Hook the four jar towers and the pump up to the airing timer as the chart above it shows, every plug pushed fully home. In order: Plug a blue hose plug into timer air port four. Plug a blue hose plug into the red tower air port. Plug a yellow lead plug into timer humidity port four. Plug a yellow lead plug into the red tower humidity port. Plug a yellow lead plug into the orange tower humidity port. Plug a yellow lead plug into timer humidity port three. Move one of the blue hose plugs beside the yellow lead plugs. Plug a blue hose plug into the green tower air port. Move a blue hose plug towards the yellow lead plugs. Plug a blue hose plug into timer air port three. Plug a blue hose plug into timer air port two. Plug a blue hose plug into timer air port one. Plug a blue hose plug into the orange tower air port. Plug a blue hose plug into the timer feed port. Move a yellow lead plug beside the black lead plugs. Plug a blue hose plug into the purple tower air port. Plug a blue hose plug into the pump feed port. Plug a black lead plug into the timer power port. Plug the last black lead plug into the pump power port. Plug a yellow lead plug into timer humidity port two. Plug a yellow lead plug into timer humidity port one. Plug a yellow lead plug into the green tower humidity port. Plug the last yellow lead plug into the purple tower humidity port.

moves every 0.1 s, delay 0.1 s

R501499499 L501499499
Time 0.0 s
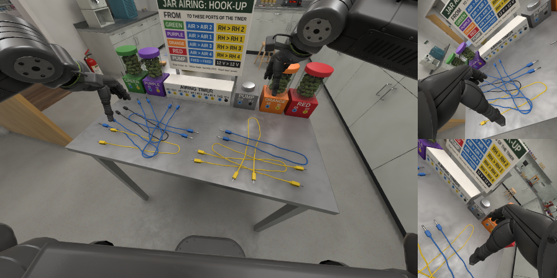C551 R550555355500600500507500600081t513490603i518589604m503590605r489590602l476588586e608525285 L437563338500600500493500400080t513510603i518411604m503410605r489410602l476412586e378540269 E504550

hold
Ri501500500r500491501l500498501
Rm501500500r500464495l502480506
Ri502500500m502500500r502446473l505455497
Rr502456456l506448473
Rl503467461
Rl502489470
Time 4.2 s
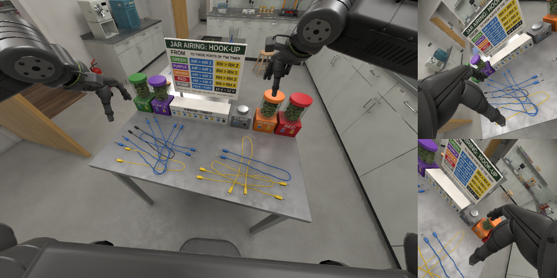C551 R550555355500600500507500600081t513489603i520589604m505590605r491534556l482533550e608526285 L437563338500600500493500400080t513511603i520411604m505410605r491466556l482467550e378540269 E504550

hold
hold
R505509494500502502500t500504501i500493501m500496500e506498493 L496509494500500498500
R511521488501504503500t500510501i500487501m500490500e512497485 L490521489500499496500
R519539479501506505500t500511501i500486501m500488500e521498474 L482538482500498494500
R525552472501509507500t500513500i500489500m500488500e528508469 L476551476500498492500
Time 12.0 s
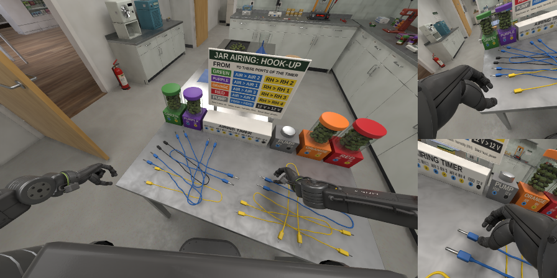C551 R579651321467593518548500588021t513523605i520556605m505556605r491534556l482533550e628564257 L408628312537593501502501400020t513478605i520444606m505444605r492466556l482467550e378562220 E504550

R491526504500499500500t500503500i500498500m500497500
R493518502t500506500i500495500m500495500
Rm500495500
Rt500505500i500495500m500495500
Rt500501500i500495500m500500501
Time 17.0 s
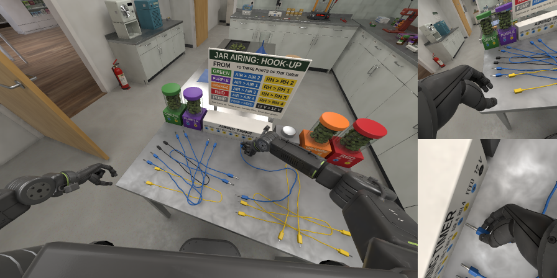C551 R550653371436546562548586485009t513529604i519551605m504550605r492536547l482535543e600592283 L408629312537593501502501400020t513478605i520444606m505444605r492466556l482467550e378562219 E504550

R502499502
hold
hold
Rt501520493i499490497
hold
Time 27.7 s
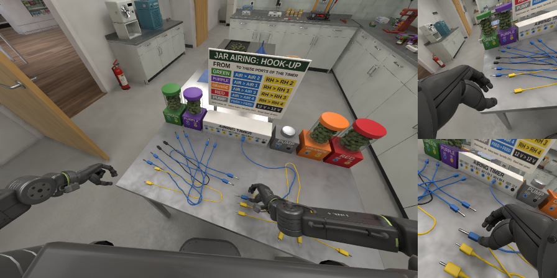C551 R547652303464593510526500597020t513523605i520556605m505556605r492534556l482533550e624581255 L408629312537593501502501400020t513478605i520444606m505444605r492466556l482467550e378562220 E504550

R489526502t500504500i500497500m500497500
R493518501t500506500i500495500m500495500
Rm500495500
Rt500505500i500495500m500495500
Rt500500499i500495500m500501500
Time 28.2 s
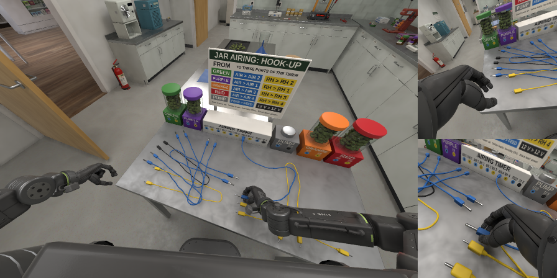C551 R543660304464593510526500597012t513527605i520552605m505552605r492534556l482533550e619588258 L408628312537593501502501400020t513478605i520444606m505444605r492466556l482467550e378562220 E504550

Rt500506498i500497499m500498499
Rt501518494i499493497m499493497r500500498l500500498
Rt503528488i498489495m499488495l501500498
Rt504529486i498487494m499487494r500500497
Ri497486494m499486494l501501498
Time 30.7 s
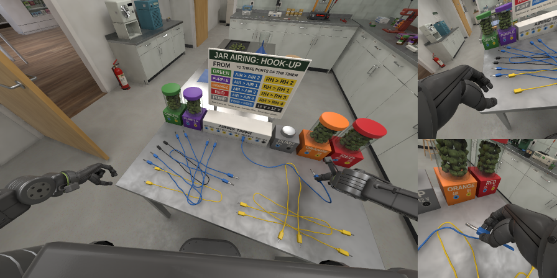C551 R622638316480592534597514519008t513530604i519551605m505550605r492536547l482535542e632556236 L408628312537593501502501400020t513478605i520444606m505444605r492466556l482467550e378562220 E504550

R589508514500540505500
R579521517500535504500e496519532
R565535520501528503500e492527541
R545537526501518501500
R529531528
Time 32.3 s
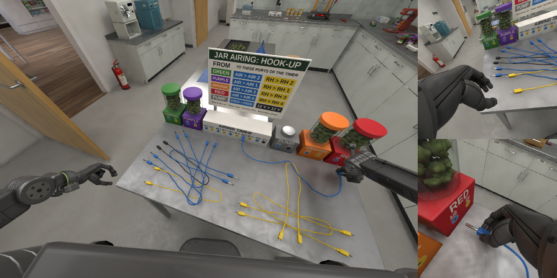C551 R659652330494591542592521468009t512529604i519551605m504550605r492536547l482535542e627569255 L408628312537593501502501400020t513478605i520444606m505444605r492466556l482467550e377562220 E504550

R502498509
R503498512
R503499512
R503498508
R502499505
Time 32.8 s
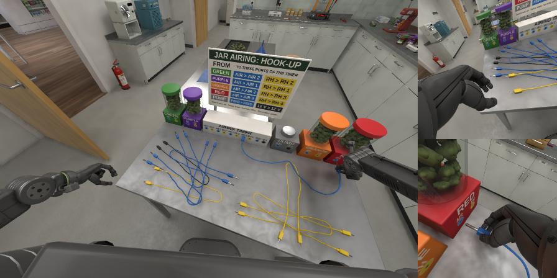C551 R660652333494591541593521468009t512529604i519551605m504550605r492536547l482535542e626570258 L408628312537593501502501400020t513478605i520444606m505444605r492466556l482467550e377562220 E504550

hold
hold
hold
hold
R501499502499500500500
R501498504
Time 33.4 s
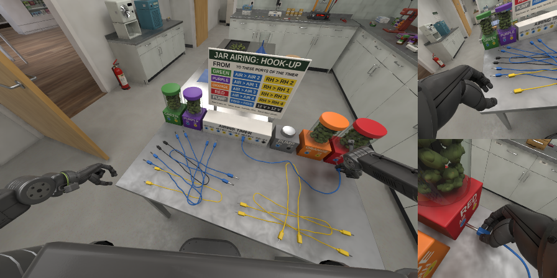C551 R660652334494591541593521468009t512529604i519551605m504550605r492536547l482535542e626571259 L408628312537593501502501400020t513478605i520444606m505444605r492466556l482467550e377562220 E504550

R502498507
R503499509
R504499510
R504499511
R502499508500500500500
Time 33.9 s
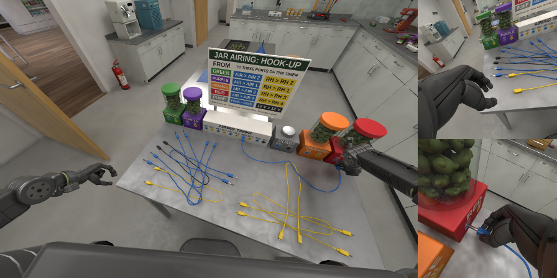C551 R662652337494591540593520468009t512529604i519551605m504550605r492536547l482535542e624572262 L408628312537593501502501400020t513478605i520444606m505444605r492466556l482467550e377562220 E504550

hold
Rt503522491i499488495m500489494
R500500502t503524490i499487495m500487494
Rt504527488i498486495m500486493
hold
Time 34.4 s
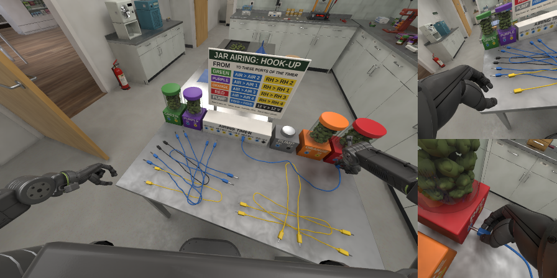C551 R662651339494592540592520468008t511529604i520550605m504550604r492536547l482535542e623573265 L408628312537593501502501400020t513478605i520444606m505444605r492466556l482467550e378562220 E504550

Rt505532484i497484493m500484492
R499500505500503500500t508541473i497478488m499479487
R498500507500506500500t508542471i497477487m500478486
R499502508503504499500t509543470i498476487
R500503507506500498500
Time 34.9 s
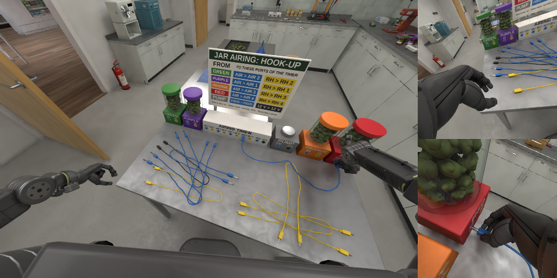C551 R662652340495592540591520464007t511530604i520550605m505550604r492536547l482535542e623573266 L408628312537593501502501400020t513478605i520444606m505444605r492466556l482467550e377562220 E504550

R502502505505495498500
R503499505502493500500
R503498507496497502500
R501497509494502503500
R499498511496507501500
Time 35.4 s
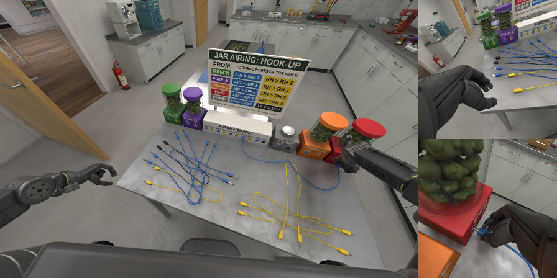C551 R663652341494591541593520468007t510530604i518550605m504550604r492536547l482535542e622574267 L408628312537593501502501400020t513478605i520444606m505444605r492466556l482467550e378562221 E504550

R499500512501508500500
R500502513506505498500t511543469i498477488m500478487
R502503514508500497500
R503503513505495498500
R504501511501493500500
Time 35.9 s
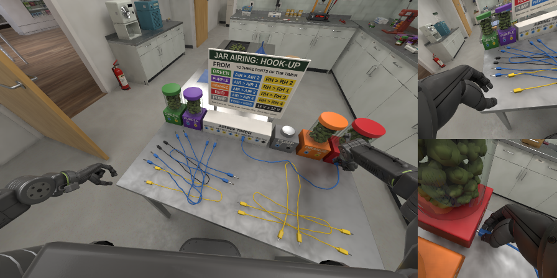C551 R664652344498590543590520463007t509530604i518550605m504551604r492536547l482535542e620575271 L408628313537593501502501400020t513478605i520444606m505444605r492466556l482467550e378562221 E504550

R502500508499496501500
R500500508499500501500
hold
hold
hold
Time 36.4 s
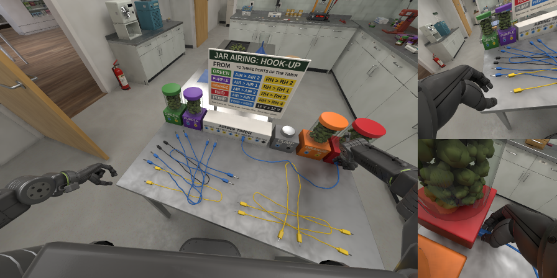C551 R664652345496591542591520464007t508530604i518550605m504550604r492536547l482535542e619576272 L408628313537593501502501400020t513478605i520444606m505444605r492466556l482467550e378562221 E504550

hold
R500500503t505525488i499488495m500488494
R500499500t500499500i500499500m500499500
R500499499i500501500m500501500
R500498498t501499500i500501500m500501500
R500488494t501499500i500502500m500502500
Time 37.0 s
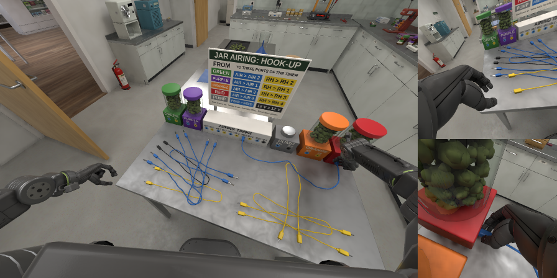C551 R664652344496591542591521464011t507528604i518551605m504552605r492536547l482535542e620575270 L408628312537593501502501400020t513478605i520444606m505444605r492466556l482467550e377562220 E504550

R500476486t501498500i500502500m500502500
R497460472t502493500i501505500m500505500r500500502l500499503
R492451458500497500500t503495500m501504500r500499503
R480453449500487500500i502502500m501502500r500498506l500498505
R468462446499475499500t502499500m501499500r500499503l500499502
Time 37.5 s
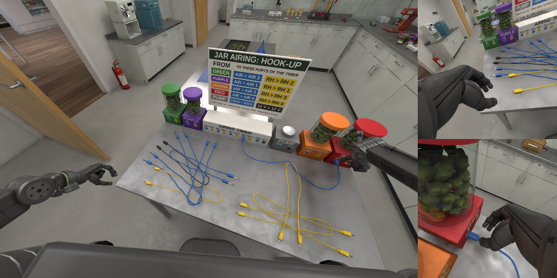C551 R663640335496591542592520466022t510523604i519557605m504557605r492535549l482534545e626568259 L408628312537593501502501400020t513478605i520444606m505444605r492466556l482467550e377562219 E504550

R458477451499464498500t502500501l500500501
R453488458499457498500r500500502l501500501
R451496464499453498500
R451499467500452498500l500500501
R451501468500451497500r500500502l500500501e498478464
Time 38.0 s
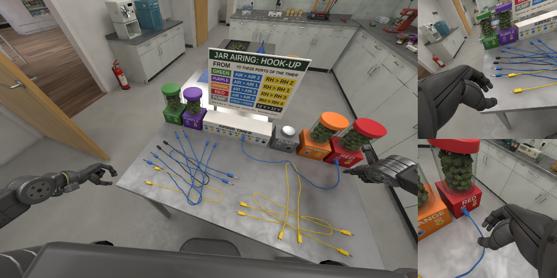C551 R646632319480591535598516514021t512522605i520556605m505556605r492534553l482533548e632554235 L408628312537593501502501400020t513478605i520444606m505444605r492466556l482467550e377562220 E504550

R451501468501451498500l500500501e496480467
R450501469502451498500l500500501
R450501469502451498500r500500501l500500501
R450502469503451498500
R451502470503452499500
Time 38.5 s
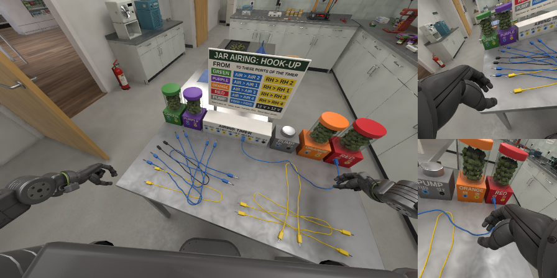C551 R627633307466592518570512571021t513522605i520556605m505556605r492534555l482533549e631546223 L408628312537593501502501400020t513478605i520444606m505444605r492466556l482467550e377562220 E504550

R456501473503457500500l501500501
R462500476503462500500
R465501479503465500500
R462502478503463500500
R455502476503458500500
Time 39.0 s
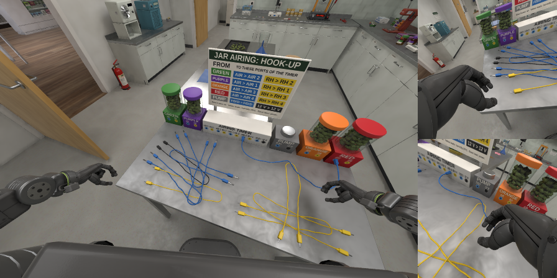C551 R611633296463593501522508597021t513522605i520556605m505556605r492534556l482533550e629534226 L408628312537593501502501400020t513478605i520444606m505444605r492466556l482467550e377562220 E504550

R450502472503454501500
R448502470503452502500
R448502468502451502500
R448502468502451503500
R449509467502453503500
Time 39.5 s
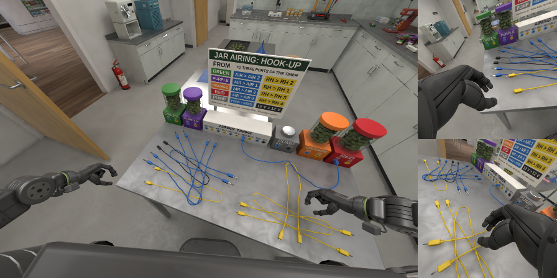C551 R593634285468593483462504593021t513522605i520556605m505556605r492534556l482533550e627527242 L408628312537593501502501400020t513478605i520444606m505444605r492466556l482467550e378562220 E504550

R450518467502456503500
R460528471501466502500
R472532478501478502500
R485526486
hold
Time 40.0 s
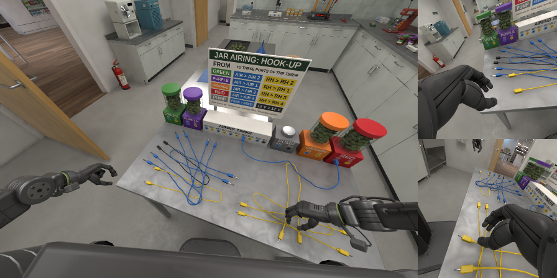C551 R577643274477593471423501564021t513522605i520556605m505556605r492534556l482533550e627533255 L408628312537593501502501400020t513478605i520444606m505444605r492466556l482467550e378562220 E504550

hold
R499502498
hold
hold
hold
Re503503491
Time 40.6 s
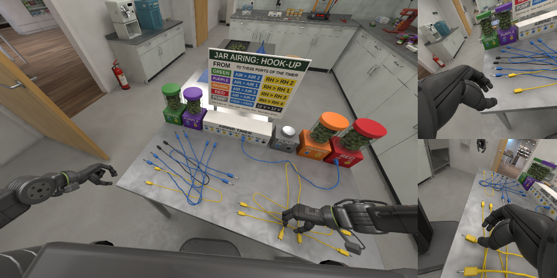C551 R576645273477593471422500563021t513522605i520556605m505556605r492534556l482533550e628538255 L408628312537593501502501400020t513478605i520444606m505444605r492466556l482467550e378562220 E504550

Re505506484
Re506509479
Re506510478
Re506511476
Re505513476
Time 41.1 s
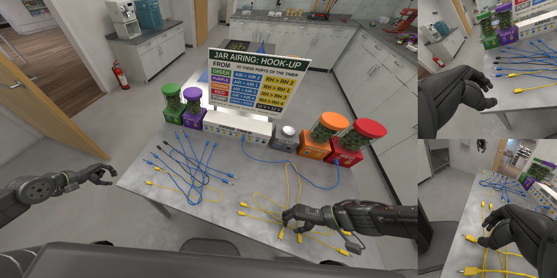C551 R576645273476593471422500563021t513522605i520556605m505556605r492534556l482533550e630540250 L408628312537593501502501400020t513478605i520444606m505444605r492466556l482467550e378562220 E504550

R499502499e505515475
R496512496502499499500e504524479
R492522492503497498500e503532481 Le500500500
R490530489503497497500e501542475
R491532489503497497500e500549466
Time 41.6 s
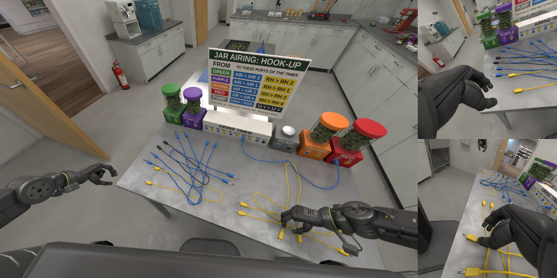C551 R575648273477593472421500562021t513522605i520556605m505556605r492534556l482533550e632547241 L408628312537593501502501400020t513478605i520444606m505444605r492466556l482467550e378562220 E504550

R493530490e496549460
R496526492e493544463
R498518494e494529475
hold
hold
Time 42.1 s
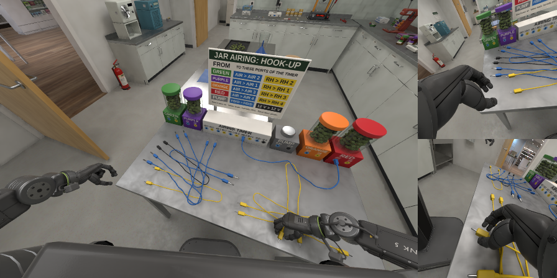C551 R572659269480594474420500560021t513522605i520556605m505556605r492534556l482533550e630565228 L408628312537593501502501400020t513478605i520444606m505444605r492466556l482467550e377562220 E504550

Rt500504500i500497500m500497500
Rt500506499i500496500m500496500
R500501499i500496500
Rt500505500i500495500m500496500
Ri500495500m500496500
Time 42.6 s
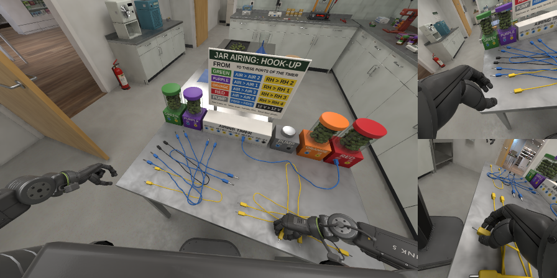C551 R572660269480594474420500560013t513527604i520553605m505553605r492534556l482533550e630566227 L408628312537593501502501400020t513478605i520444606m505444605r492466556l482467550e378562220 E504550

Rt500499500i500499500m500501501
Rt501511496i499496498m500497498r500500499l500500499
Rt503522490i498491496m499492496r500500497l500500498
Rt504528486i498487494m499488494
Rt503522491i498489496m499490496l501500498
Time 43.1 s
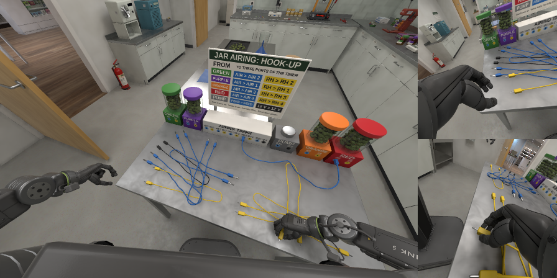C551 R572660269480594474420500560010t513529604i520551605m505551604r492534555l482533549e630567227 L408628312537593501502501400020t513478605i520444606m505444605r492466556l482467550e378562220 E504550

Rt503523490i498486495m499488495r500500498l501500498
Rt503524489r500500498
R501497500t503525488i498486494r500500498l500500498
R501486500r500500498l500500498
R499471500500500501500t502521491i498488496m500490496r500500498
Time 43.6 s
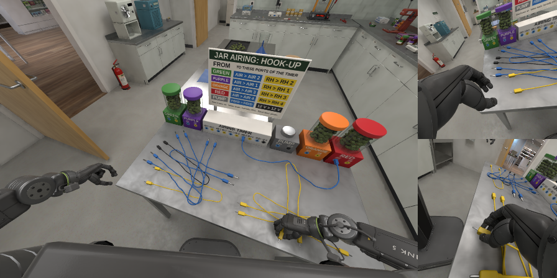C551 R572660269480594474420500560008t513530604i520551605m504551604r492534551l483533546e630566227 L408628312537593501502501400020t513478605i520444606m505444605r492466556l482467550e378562220 E504550

R498453500t502517493i498491497m501492497r500500498l500500498
R500442500500500499500t503521491i498489496m500490496r500501498
R504441500t503524489i497487495m500488494l500501499
R504448498t503525488i497486494l500501499
R502464497r499501499
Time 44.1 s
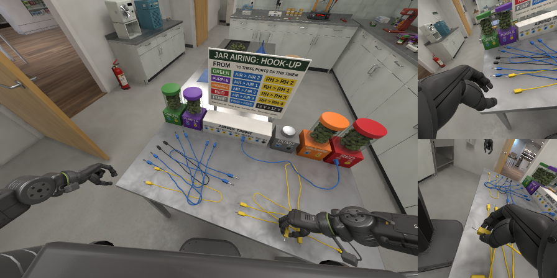C551 R571643269481595474419500559009t512530604i520551605m505551605r492534548l482534544e631541242 L408628312537593501502500400020t513478605i520444606m505444605r492466556l482467550e377562220 E504550

Rl500501499
R501492499499501501500
Rt503518493i500490496m499492496r500501499
Rt502517493
hold
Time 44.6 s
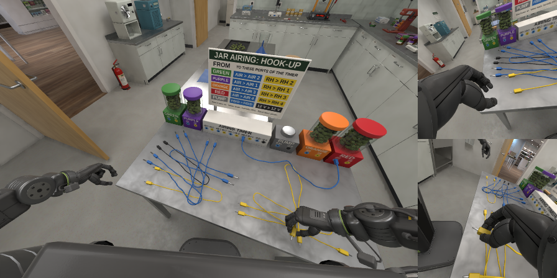C551 R572634269480594474420500560009t512530604i519551605m506551605r491535547l482535543e629532241 L408628312537593501502501400020t513478605i520444606m505444605r492466556l482467550e377562220 E504550

Ri498491497
R499500501500501500500
R498499510499508498500
R496499521497516496500
R494498534494527494500
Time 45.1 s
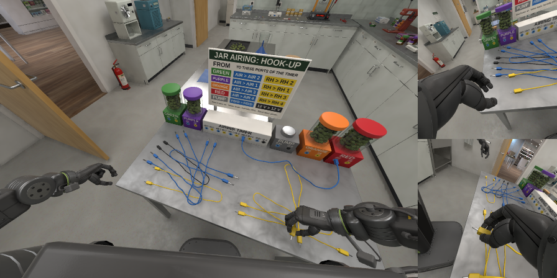C551 R572634270480594474421501562009t512530604i519551605m506551604r491536547l482535543e629532242 L408628312537593501502501400020t513478605i520444606m505444605r492466556l482467550e377562220 E504550

R493498545491535494500
R492498552490541494500t503519492i499489496m499490496
R491498555489543495500t503522490i498487495m499489494
R490498555488544496500t504525489i498486495m499487494e480492553
R490498555488544497500
